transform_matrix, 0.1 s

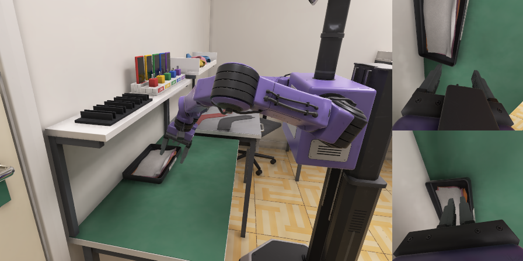R 598 -155 796, 47 -1 -88, -88 1 -47, 14. L 552 73 837, 31 -1 -95, -95 2 -31, 73. Base. Camera 310 873 1254, 18 -92 -35, -98 -19 2
right matrix: -0.016 -0.883 0.469 0.598 -1.000 0.015 -0.006 -0.155 -0.001 -0.469 -0.883 0.796; gripper: 0.014
left matrix: -0.016 -0.949 0.315 0.552 -1.000 0.015 -0.006 0.073 0.001 -0.315 -0.949 0.837; gripper: 0.073
base: 0.000 0.000 0.000

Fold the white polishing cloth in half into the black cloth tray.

right matrix: -0.016 -0.883 0.470 0.598 -1.000 0.015 -0.007 -0.155 -0.001 -0.470 -0.883 0.796
left matrix: -0.016 -0.979 0.205 0.507 -1.000 0.015 -0.005 0.095 0.002 -0.205 -0.979 0.856; gripper: 0.080
